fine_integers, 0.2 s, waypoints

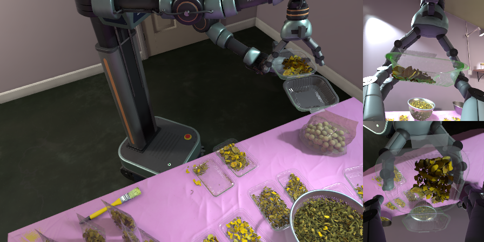R 708 -82 1059, 14 -21 -97, 82 57 0, 126, tips 0 -87 138, 12 86 140, -12 85 140. L 692 -57 1042, 52 -67 53, -81 -57 8, 105, tips 0 64 146, 12 -60 147, -12 -55 147. Camera 805 -894 1613, -40 58 -71, 87 47 -10
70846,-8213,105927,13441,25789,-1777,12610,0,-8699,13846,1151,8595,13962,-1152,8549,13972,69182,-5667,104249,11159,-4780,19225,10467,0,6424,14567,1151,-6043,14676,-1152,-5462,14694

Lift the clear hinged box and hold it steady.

70840,-8198,105917,13435,25792,-1774,12610,0,-8765,13806,1152,8664,13902,-1151,8661,13905,69170,-5679,104247,11158,-4781,19225,9008,0,5363,14722,1152,-5178,14786,-1152,-4921,14804
